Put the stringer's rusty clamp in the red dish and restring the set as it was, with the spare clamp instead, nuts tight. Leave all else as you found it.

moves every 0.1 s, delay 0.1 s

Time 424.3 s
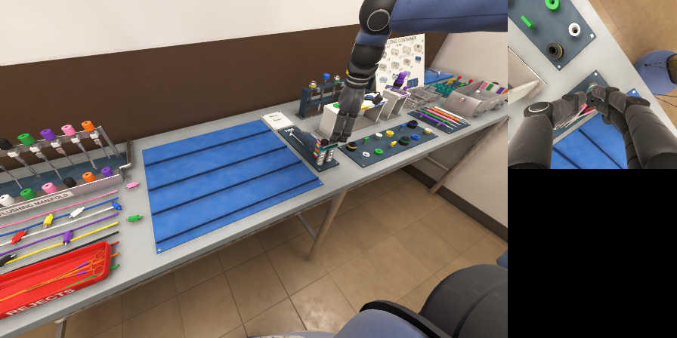C544 R573604397500600500471500404011t500479676i515508677m485516678e655500329 E486544

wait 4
Rt500513495i500496498m500487495
Rt500505498i500498499m500495498
Rt500499500i500501500m500501500
Rt500498500i500502500m500502500
Rt500497500i500503500m500503500
Rt500496500i500504500m500503500
Rt500495500i500513501m500506500
Rt500498500i500515501m500504500
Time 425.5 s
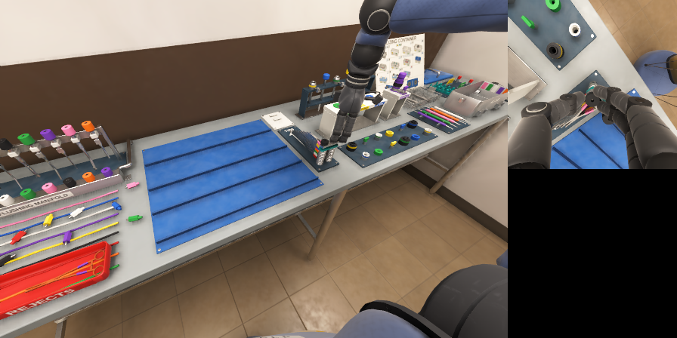C544 R573603397500600500471500404018t500475676i515511677m485520678e655500329 E486544

R500499498t500502500i500513501
Ri500504500
R499498499
R498493499i500498500
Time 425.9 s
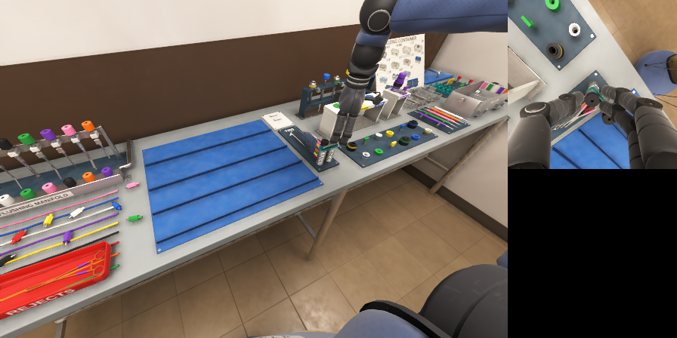C544 R573604397500600500471500404028t500475676i515525678m485524679e655500328 E486544

R498486498500499499500
R495481497500495499500
R492480496500489500500
R488487495500476500500e495491500
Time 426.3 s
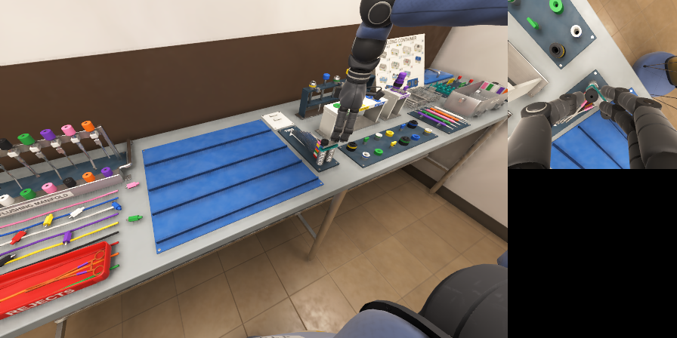C544 R572599396500600500474500403026t500475676i515524678m485524679e654497328 E486544

R486497493500463500500e493492503
R484502492500458500500e493496505
R484504492500458500500e494498505
R487505493500463500500e496499504
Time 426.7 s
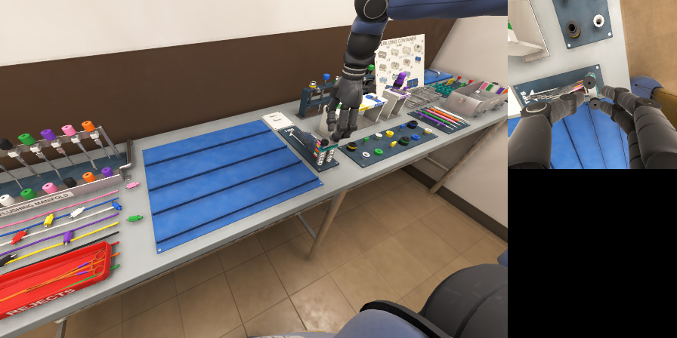C544 R566597394500600500524500403026t500475676i515523678m485524679e651493329 E486544

R490505494500469500500e497500504
R492507495500480500500
R493509496500491500500
R495508497
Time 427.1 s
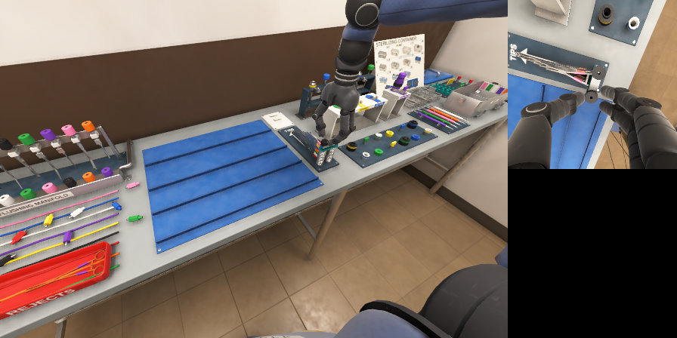C544 R562600392501600500565500424026t500475676i515523678m485524679e648492331 E486544

R497506498
hold
hold
hold
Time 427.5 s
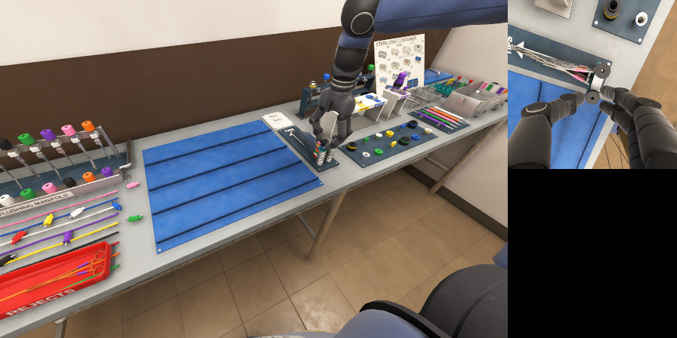C544 R561603391501600500566500425026t500475676i515523678m485524679e648493332 E486544

R499499499501501500500t500504500i500496500m500494499
R500500499501502501500
R500499498500502501500t500504500i500496500
R500498498500502500500t500499500i500496500m500495500
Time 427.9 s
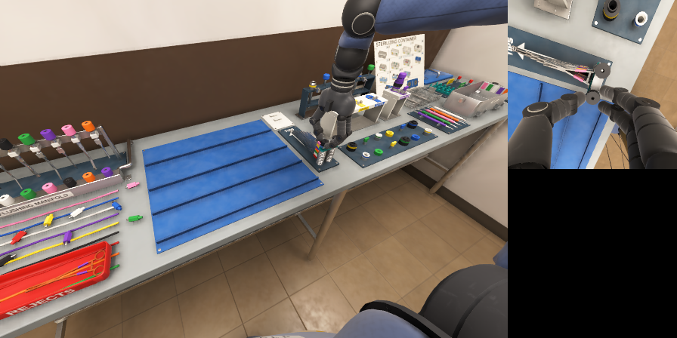C544 R561604392500600501565501424020t500477676i515520678m485519678e649494332 E486544

R499499499500502500500i500496500m500496500
R499499499500503500500t500499500i500496500m500496500
R500499499500505500500i500496500m500495500
R499498498500506500500i500495500m500501500
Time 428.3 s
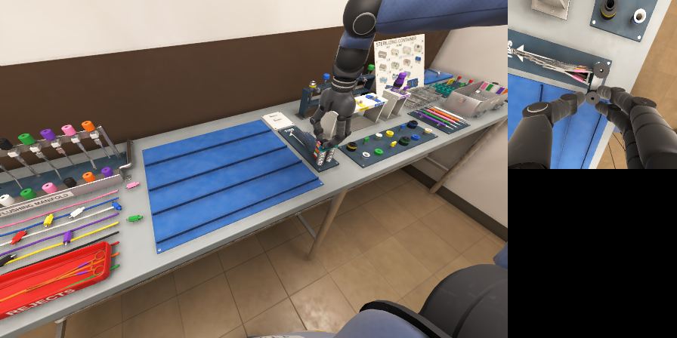C544 R561604392500600500562501421017t500476677i515516678m485515678e649495332 E486544

R499498499500509500500i500495500m500501500
R499499499500513500500t500507498i500497499m500495498e501501500
R499499499500517500500t500511496i500494497m500491497
R499498499500521500500t500512495i500492496m500490496
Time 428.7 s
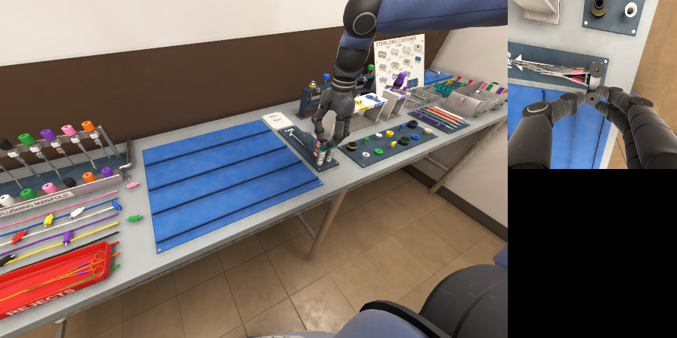C544 R561604391499600500550500414016t500477677i515514678m485515678e649494332 E486544

R499498499500526500500t500512495i500492496m500490496
R499498498500531500500t500513495i500491496m500488495e502504500
R499498498500536500500t500515495i500490496m500487495
R498498498500537500500t500516494i500489496m500485495
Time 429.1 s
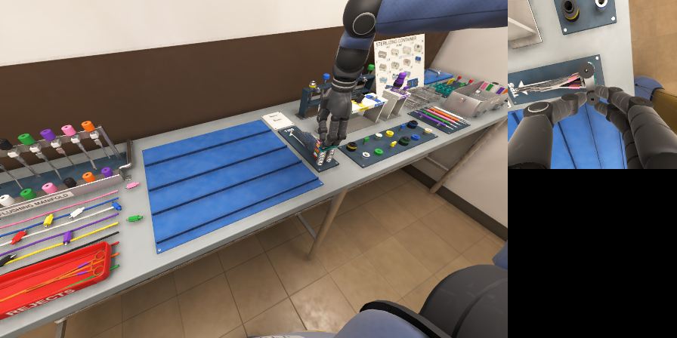C544 R561604391500600500513500401013t500479676i515513677m485514678e649496332 E486544

R498498498500530500500i500492496m500485494e502504500
R497498499500521500500t500517493i500494497m500484493
R499498499500494500500m500483493
hold
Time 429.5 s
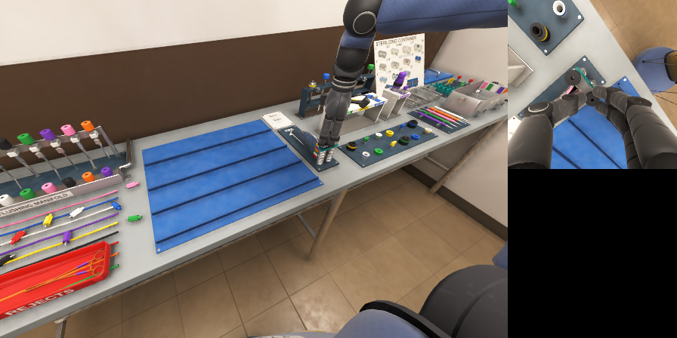C544 R561603391500600500469500405011t500479676i515509676m485515678e649496333 E486544

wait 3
Rt500511496i500496498m500489496
Rt500503499i500499499m500497499
Rt500499500i500501500m500501500
Rt500498500i500502500m500502500
Rt500497500i500503500m500503500
Rt500495500i500508500m500507500
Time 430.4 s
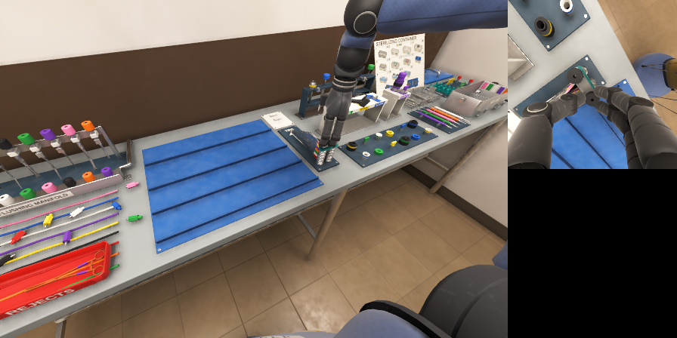C544 R561603391500600500480500402016t500477676i515512677m485517678e650497333 E486544

Rt500486500i500522501m500518499
Rt500480501i500531501m500522500
Rt500486500i500521501m500517500
Rt500494500i500510500m500508500
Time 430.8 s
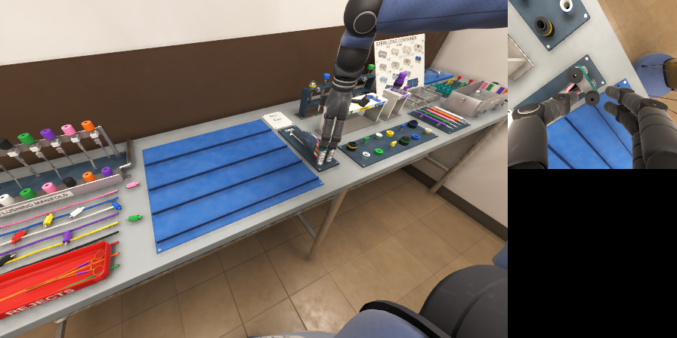C544 R561603391500600500480500402053t500460677i515536678m485536678e650497333 E486544

Ri500501500
Rm500501500
R499497499
R499493498
R499485498
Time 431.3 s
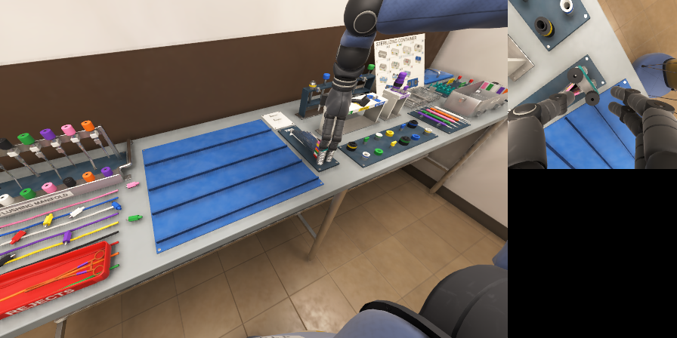C544 R561603391500600500480500402061t500458677i515541678m485540678e650497332 E486544

R499475499
R498467497
R496464494e496479490
R494463488500502499500e493469485
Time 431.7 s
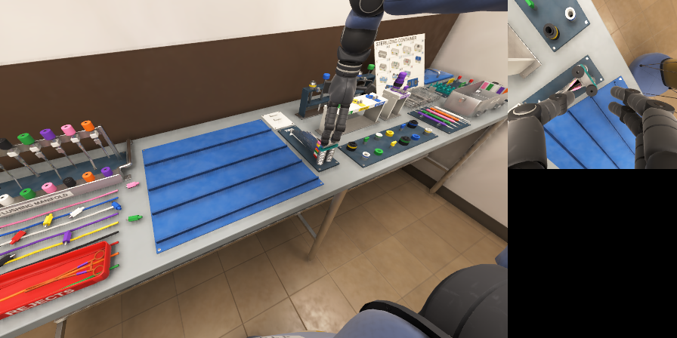C544 R561592391499600500480500402061t500458677i515541678m485540678e650493330 E486544

R488467477500507499500e496475485
R484472469500510500500e499486489
R483478466500511500500e501491491
R484484468499510500500e500493493
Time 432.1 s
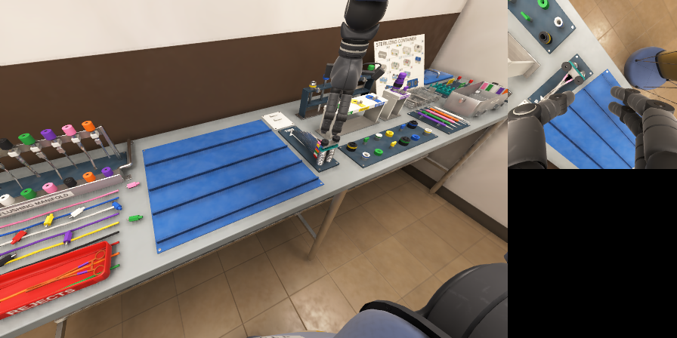C544 R556579381500600501470501405060t500458677i515541678m485540678e648483324 E486544

R486489474499508500500
R490491482499506500500
R493494489
R496497493499501500500
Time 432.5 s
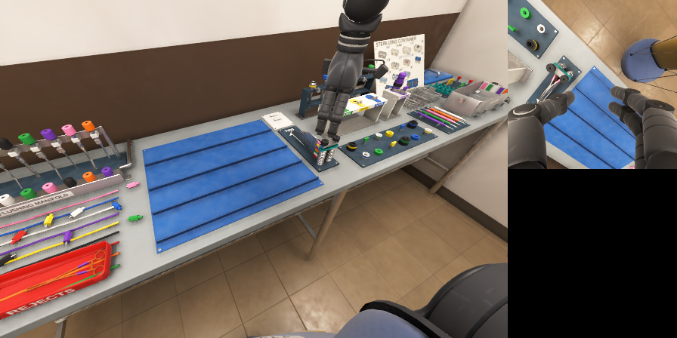C544 R551574371501600501459501409060t500458677i515541678m485540678e647479322 E486544

R498498496
hold
hold
hold
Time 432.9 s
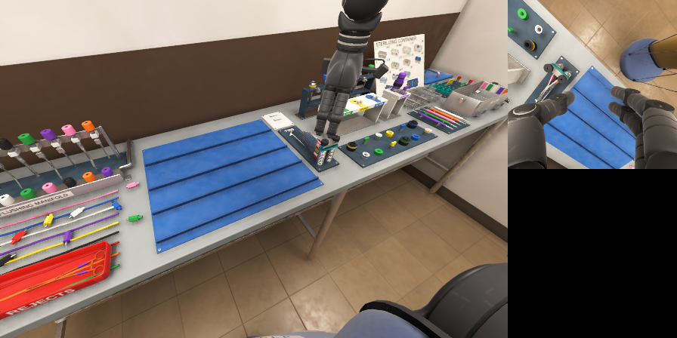C544 R551574370501600500459500409060t500458677i515541678m485540678e647478321 E486544

hold
hold
hold
hold
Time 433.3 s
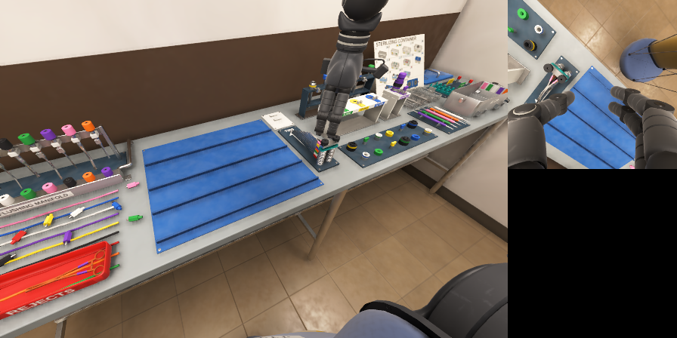C544 R551574370501600500459500409060t500458677i515541678m485540678e647478321 E486544

done
